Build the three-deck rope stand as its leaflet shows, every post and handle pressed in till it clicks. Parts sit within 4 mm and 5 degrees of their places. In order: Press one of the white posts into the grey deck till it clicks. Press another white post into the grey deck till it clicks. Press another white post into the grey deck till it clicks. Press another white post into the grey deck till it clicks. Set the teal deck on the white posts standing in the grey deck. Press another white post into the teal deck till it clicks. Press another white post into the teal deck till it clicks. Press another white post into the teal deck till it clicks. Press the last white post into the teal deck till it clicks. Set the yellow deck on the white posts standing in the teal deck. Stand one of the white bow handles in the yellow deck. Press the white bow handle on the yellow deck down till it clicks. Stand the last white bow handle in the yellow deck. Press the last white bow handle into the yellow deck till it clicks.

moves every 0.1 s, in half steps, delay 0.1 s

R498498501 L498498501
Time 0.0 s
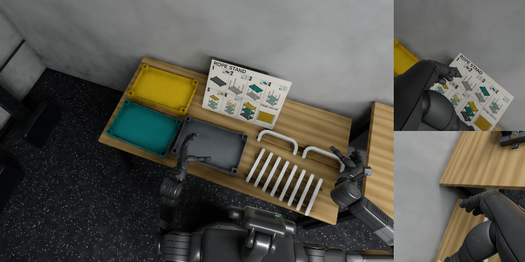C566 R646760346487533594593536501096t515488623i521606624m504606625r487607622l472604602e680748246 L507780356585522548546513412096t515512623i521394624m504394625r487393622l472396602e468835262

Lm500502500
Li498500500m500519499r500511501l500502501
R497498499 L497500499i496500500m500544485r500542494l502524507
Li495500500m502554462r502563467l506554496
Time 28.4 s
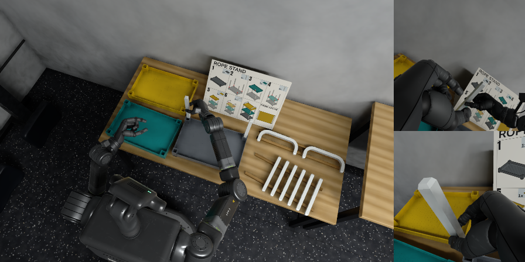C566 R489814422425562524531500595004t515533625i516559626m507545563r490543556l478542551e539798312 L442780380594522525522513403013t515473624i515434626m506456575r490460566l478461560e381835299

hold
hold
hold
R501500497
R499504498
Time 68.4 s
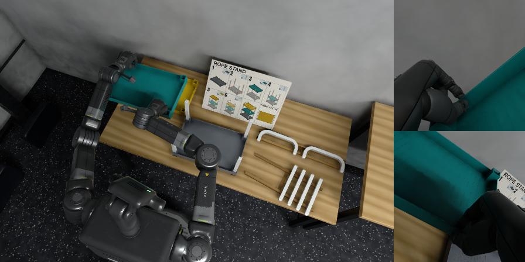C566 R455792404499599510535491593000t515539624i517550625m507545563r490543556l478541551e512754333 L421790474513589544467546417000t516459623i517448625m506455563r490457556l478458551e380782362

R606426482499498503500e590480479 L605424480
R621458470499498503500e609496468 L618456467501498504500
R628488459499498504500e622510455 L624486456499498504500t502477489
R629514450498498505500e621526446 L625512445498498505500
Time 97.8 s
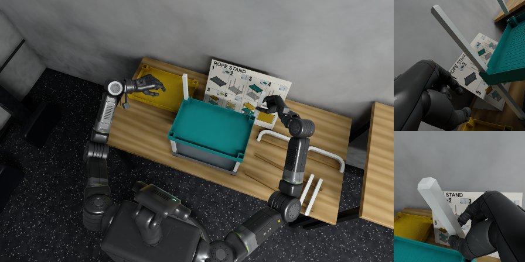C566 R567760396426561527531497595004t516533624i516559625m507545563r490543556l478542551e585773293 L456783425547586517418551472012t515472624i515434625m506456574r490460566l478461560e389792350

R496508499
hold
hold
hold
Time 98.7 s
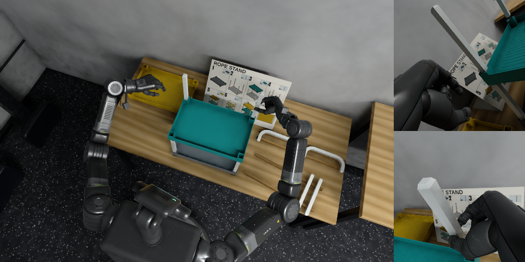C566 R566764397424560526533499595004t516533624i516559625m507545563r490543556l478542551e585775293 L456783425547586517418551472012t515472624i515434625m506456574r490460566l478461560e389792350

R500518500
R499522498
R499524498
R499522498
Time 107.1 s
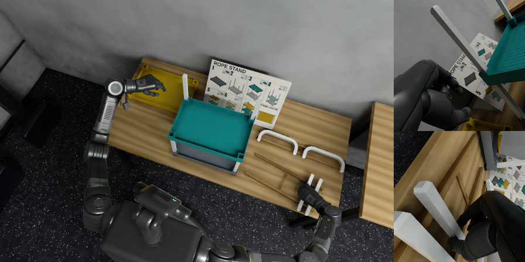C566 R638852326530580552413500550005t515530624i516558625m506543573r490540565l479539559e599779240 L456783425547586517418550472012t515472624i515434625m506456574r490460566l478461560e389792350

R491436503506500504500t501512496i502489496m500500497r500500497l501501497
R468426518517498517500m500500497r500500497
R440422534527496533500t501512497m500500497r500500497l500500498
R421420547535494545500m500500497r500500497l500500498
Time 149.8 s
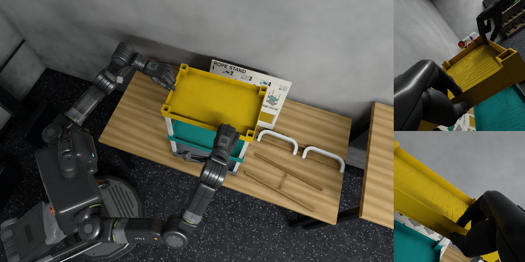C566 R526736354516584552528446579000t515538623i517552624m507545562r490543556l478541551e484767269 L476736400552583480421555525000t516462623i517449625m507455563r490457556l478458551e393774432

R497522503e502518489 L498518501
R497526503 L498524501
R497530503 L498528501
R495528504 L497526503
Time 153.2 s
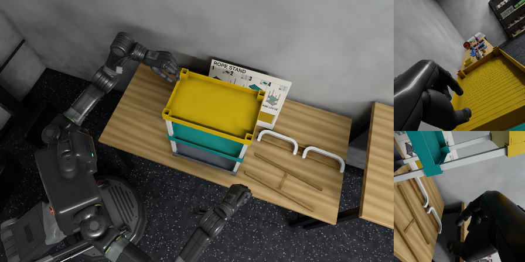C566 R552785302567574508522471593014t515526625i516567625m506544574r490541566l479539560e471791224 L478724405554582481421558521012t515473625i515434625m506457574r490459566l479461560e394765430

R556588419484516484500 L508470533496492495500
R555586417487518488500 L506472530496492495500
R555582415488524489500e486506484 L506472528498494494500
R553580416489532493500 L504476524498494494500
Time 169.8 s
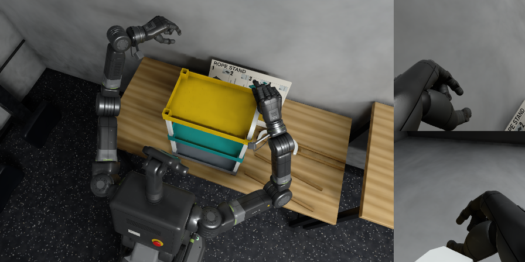C566 R552709385464508593489401504017t515524624i515570625m507543574r490540566l479539559e587799311 L479711443559576528437565458012t515473625i515434625m506457574r490459566l479461560e407756391

R521486482497504499500t500506499i500495499m500500498r500501498l500501499
R535488479493510498500t500499500i500501500m499500500r500501500l500500501
R556496484489518498500t500503500i500498500m499500500l501500500
R571508496485522499500t500499501i500501501m500500501r500500501l501500501
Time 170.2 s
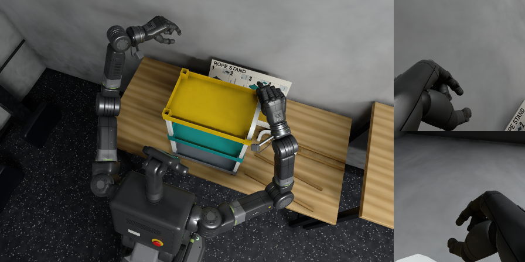C566 R556707383467510594488401506013t515528624i515567624m506543573r490541565l478539559e589797308 L478711443559576528437565457012t515473625i515434625m506457574r490459566l479461560e407756391

R576532505480522498500t500501500i500499500
R574558512474520499500t500506499i500494499m500500498r500500499l500500499
R569586514470518500500t500499500i500499500m500500501r500499500l499500500
R560600515469514502500m500500501l500500501
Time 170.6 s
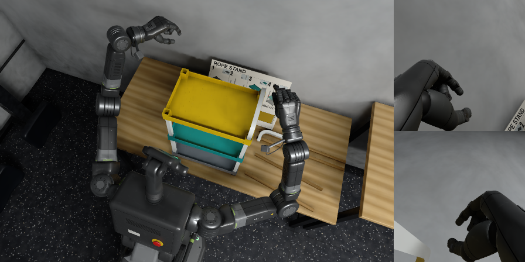C566 R572714383481524595489403522011t515529624i516566625m506543573r490541566l479539559e592796299 L479711443559576528437565457012t515473625i515434625m506457574r490459566l479461560e407756391

R553614517467512503500r500500501l500500501
R549616519466510501500i499501500e504518446
R545616518468512501500
R547614517470516500500
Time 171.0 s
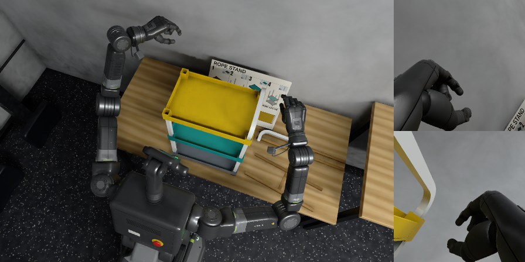C566 R584738387488544589494410544013t515527624i515567625m506543574r490540566l478539560e593801288 L479711443559576528437565457012t515473625i515434625m506457574r490459566l479461560e407756391

R547614519473518497500
R550610521475520496500
R547614519474522499500
R541614519473522501500
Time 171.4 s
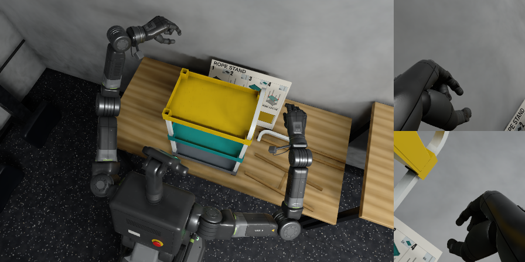C566 R595762391499560580499420560014t515527624i515567625m506543574r490540566l478539560e593803279 L479711443559576528437565457012t515473625i515434625m506457574r490459566l479461560e406756391

R537616521468522505500
R533616522464522506500
R530616523461520510500
R525618523459518510500
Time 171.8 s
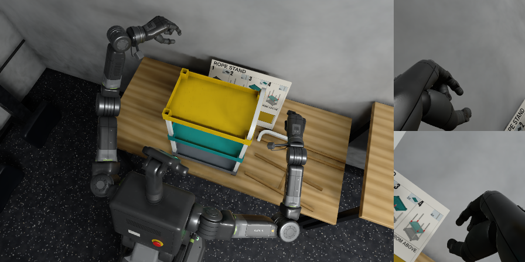C566 R604787394508577564512436576014t515527624i515567625m506543574r490540566l478539560e592806278 L479711443559576528437565458012t515473625i515434625m506457574r490459566l479461560e406756391

R525622523455518512500
R523626524453518512500
R523628524455516512500
R521628524457516509500
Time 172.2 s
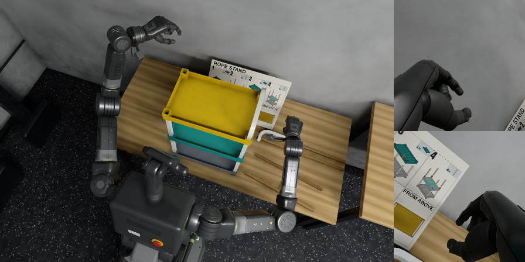C566 R610814398507593536527463589014t515527624i515567625m506543574r490540566l478539560e591810288 L479711443559576528437565457012t515473625i515434625m506457574r490459566l479461560e406756391

R517610517464512506500
R508588512476508504500
R506556504487506500500
R501532502494504500500
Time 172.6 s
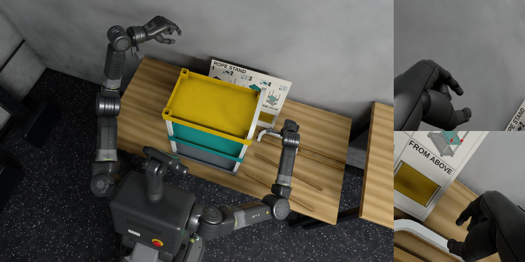C566 R614838402503599511537489592014t515527624i515567625m506543574r490540566l478539560e587814300 L479711443559576528437565457012t515473625i515434625m506457574r490459566l479461560e406756391

R500512500
R498502501
hold
hold
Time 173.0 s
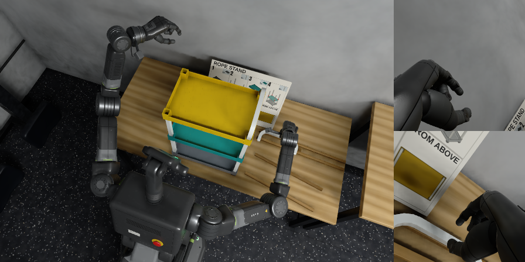C566 R614843402503600508538492592014t515527624i515567625m506543574r490540566l478539560e586815301 L479711443559576528437565458012t515473625i515434625m506457574r490459566l479461560e406756391

hold
hold
hold
R499494498
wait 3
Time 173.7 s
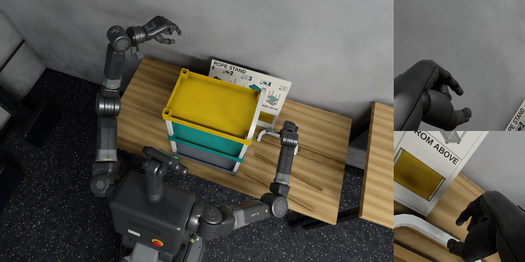C566 R614842402503600508538491592014t515527624i515567625m506543574r490540566l478539560e586815301 L479711443559576528437565457012t515473625i515434625m506457574r490459566l479461560e406756391

R497510499
R497524499
R497540499
R499544498t500503500i500498500
R499534498t500505500i500496500
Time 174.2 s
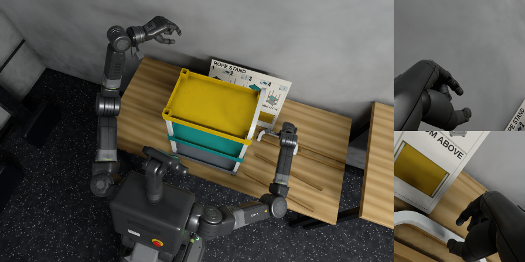C566 R614847402503600508538491592014t515527624i515567625m506543574r490540566l478539560e585817301 L479711443559576528437565457012t515473625i515434625m506457574r490459566l479461560e406756391

R497520499t500505500
R497506499t500505500i500496500
R497502499t500504500i501496500
Rt500504500i501496500
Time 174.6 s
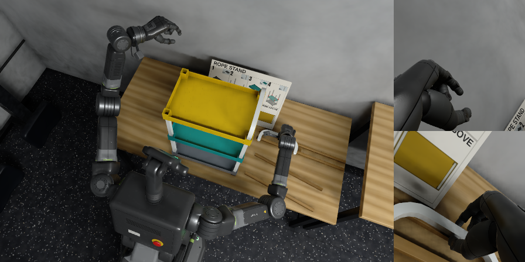C566 R614853402503600508538491592007t515532624i515564625m506543574r490540566l478539560e584819300 L479711443559576528437565457012t515473625i515434625m506457574r490459566l479461560e406756391

R497498499t500505500i501495500
Rt500504499i500497499l501500499
R497496499t501508497i501494497m500500498r500500498l501500498
R499482498t501512495i501490496m500500497r500500497l501500497e506490504
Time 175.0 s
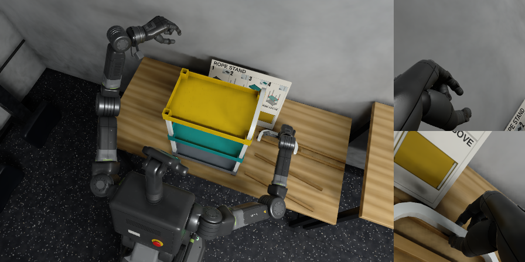C566 R614853402503600508538491592004t515533625i516561625m506543574r490540566l479539560e584819300 L479711443559576528437565457012t515473625i515434625m506457574r490459566l479461560e406756391

R499462498m500500497r500500497
R499432496501500497500t501511497m500500497r500500497l501500497
R500408494502500493500t501510497m500500497r500500497
R505382483505500485500m500500497r500500497l500500498
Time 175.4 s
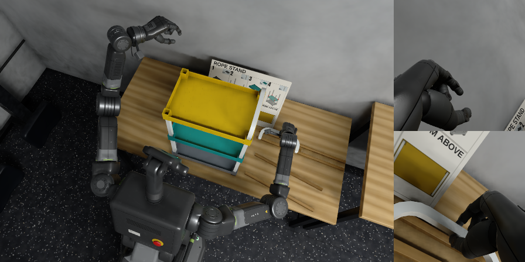C566 R614844401504600508538491592003t515534624i516561625m507544570r490540562l479539556e586816300 L479711443559576528437565457012t515473625i515434625m506457574r490459566l479461560e407756391

R510366475509502478500m500500497r500500497l500500498
R512358468512502474500
R512360468512502474500m500500497r500501497l500501498
R509366467512504474500
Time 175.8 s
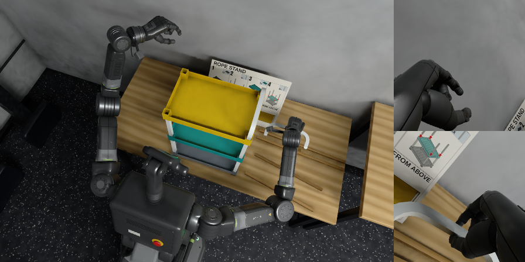C566 R617817397519597515537479591003t515534624i516561625m507544567r490540559l479539554e590808297 L479711443559576528437565458012t515473625i515434625m506457574r490459566l479461560e406756391

R508368468513506476500m500500497l500501498e514458491
R506368468514506478500e511458494
R506366468514508480500m500501498r499501499l500501499e507460502
R503366467514510480500
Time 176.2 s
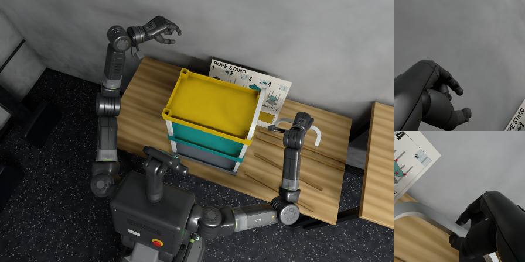C566 R620790391536591523536464586003t515534624i516561625m507544564r490541557l479541552e593800294 L479711443559576528437565457012t515473625i515434625m506457574r490459566l479461560e407756391

R501368466514512480500
R500368464515512478500r500502499
R500368464517512477500
R502368463517514475500
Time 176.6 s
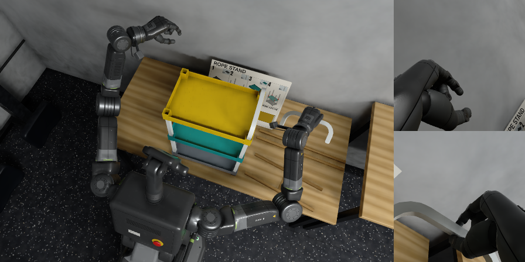C566 R621763384551581528536450579003t515534624i516561625m507545563r490543556l478541551e593792296 L479711443559576528437565457012t515473625i515434625m506457574r490459566l479461560e407756391

R500370464518514474500
R500374464521514476500e496458518
R497374463521516476500e495456517
R496376463522518477500
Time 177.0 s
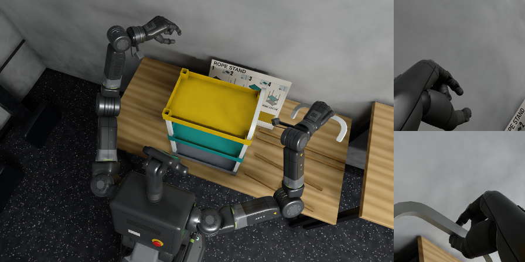C566 R623737377567567533534434567003t515534624i516561625m507545563r490543556l478541551e593784299 L479711443559576528437565457012t515473625i515434625m506457574r490459566l479461560e407756391

R492380465520520478500
R492384465519522481500
R491390467519522483500
R492400471518520485500
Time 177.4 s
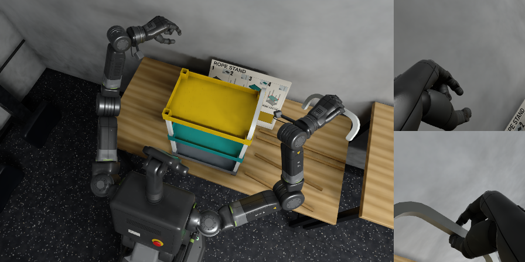C566 R622712369580552530532421553003t515534624i516561625m507545563r490543556l478541551e590774305 L479711443559576528437565457012t515473625i515434625m506457574r490459566l479461560e407756391

R493410473516518486500
R493432479511514490500
R493456487508508493500e492480507
R495478493502504495500e497490499
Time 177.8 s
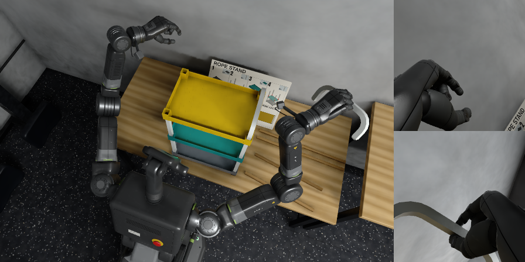C566 R621696365587543525531414541003t515534624i516561625m507545563r490543556l478541551e586765310 L479711443559576528437565457012t515473625i515434625m506457574r490459566l479461560e407756391

R499492496501502497500
hold
R497500499
hold
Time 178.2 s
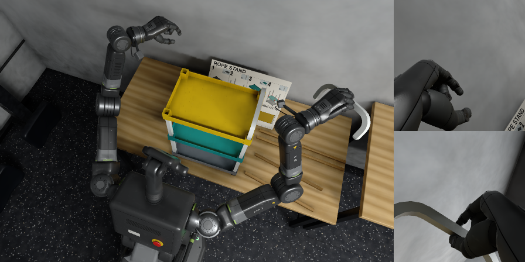C566 R621694364588541525530413540003t515534624i516561625m507545563r490543556l478541551e586764310 L479711443559576528437565458012t515473625i515434625m506457574r490459566l479461560e407756391

hold
hold
hold
R495498498
hold
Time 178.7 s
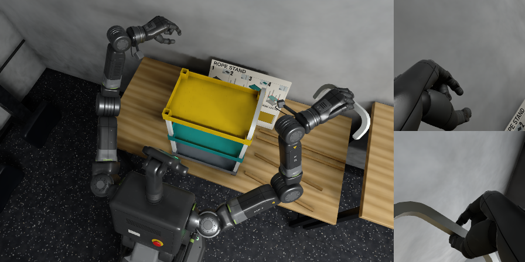C566 R621694364588542525530413540003t515534624i516561625m507545563r490543556l478541551e586764310 L479711443559576528437565457012t515473625i515434625m506457574r490459566l479461560e407756391

hold
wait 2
B499504500
B497511500
B494520500
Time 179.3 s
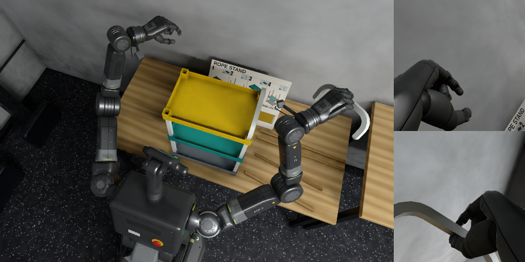C566 R621695364587542525530413540003t515534624i516561625m507545563r490543556l478541551e586764310 L479711443559576528437565457012t515473625i515434625m506457574r490459566l479461560e406756391

B491528500
B489536500
B487542500
B485548500
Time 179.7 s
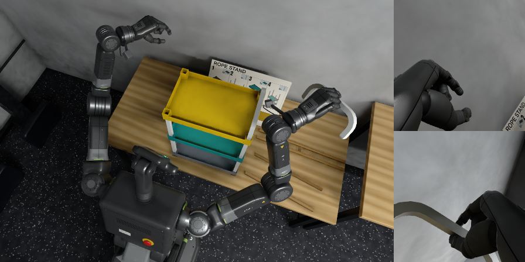C566 R609694365588542525530413540003t515534624i516561625m507545563r490543556l478541551e574764310 L466711443559576528437565457012t515473625i515434625m506457574r490459566l479461560e394756391

B483554500
B482558500
B481563500
B480566501
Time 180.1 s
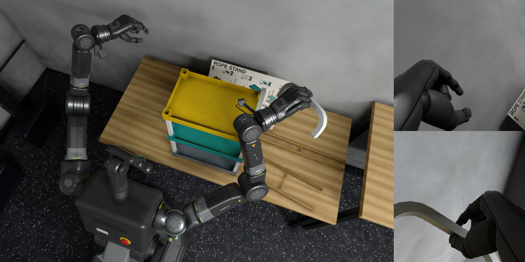C566 R586694365588542525530413540003t515534624i516561625m507545563r490543556l478541551e551764311 L443711444559576528437565457012t515473625i515434625m506457574r490459566l479461560e371756392

B479567500
B479568500
B479569500
B479567500
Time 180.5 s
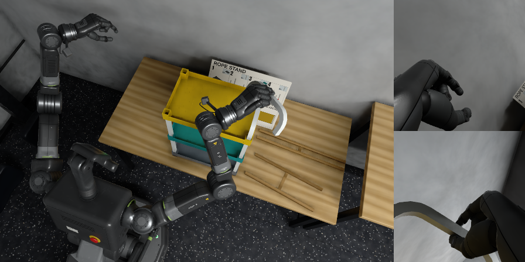C566 R555694366588542525530413540003t515534624i516561625m507545563r490543556l478541551e521764312 L413711445559576528437565457012t515473625i515434625m506457574r490459566l479461560e341756393

B479565500
B481563500
B482559500
B483554500
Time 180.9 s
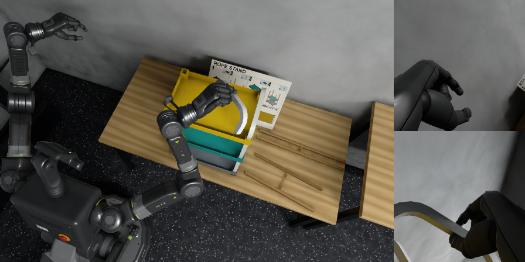C566 R526694367588541525530413540003t515534624i516561625m507545563r490543556l478541551e491764313 L383711446559576528437565457012t515473625i515434625m506457574r490459566l479461560e311756394

B485549501
B487543501
B489535500
B491528500
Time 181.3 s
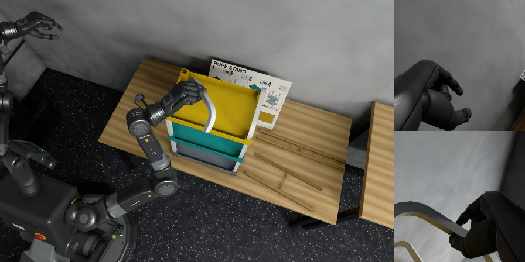C566 R503694368588541525530413540003t515534624i516561625m507545563r490543556l478541551e469764314 L360711447559576528437565457012t515473625i515434625m506457574r490459566l479461560e289756395

B494520500
B496513500
hold
hold
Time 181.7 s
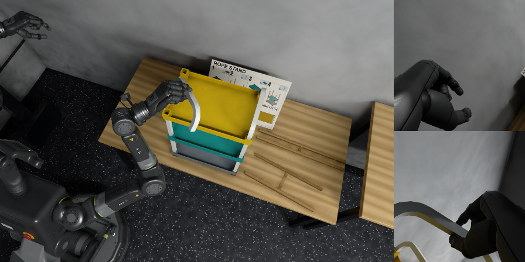C566 R493694369588541525530413540003t515534624i516561625m507545563r490543556l478541551e459764314 L350711447559576528437565457012t515473625i515434625m506457574r490459566l479461560e279756395

hold
hold
hold
hold
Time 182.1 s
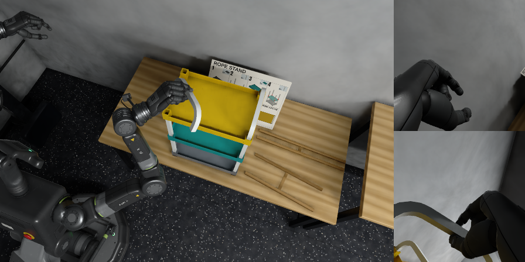C566 R494695369587542525530413540003t515534624i516561625m507545563r490543556l478541551e459764314 L351711447559576528437565457012t515473625i515434625m506457574r490459566l479461560e279756395

hold
hold
R497498499
R492506507502504495500
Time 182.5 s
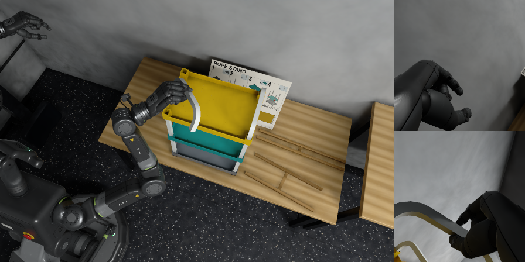C566 R493694368587542525530413540003t515534624i516561625m507545563r490543556l478541551e459764314 L351711447559576528437565457012t515473625i515434625m506457574r490459566l479461560e279756395

R487514517504508488500
R482528532508514480500
R479536543512520474500
R476540553515522471500
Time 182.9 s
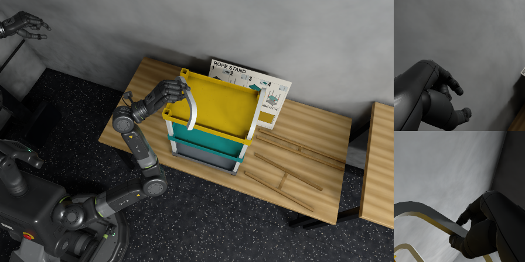C566 R491699373593532520524409534003t515534624i516561625m507545563r490543556l478541551e459768315 L351711447559576528437565457012t515473625i515434625m506457574r490459566l479461560e279756395

R478538557516524473500
R482530562517528475500
R485522565518532479500
R478516565518536479500e453498572
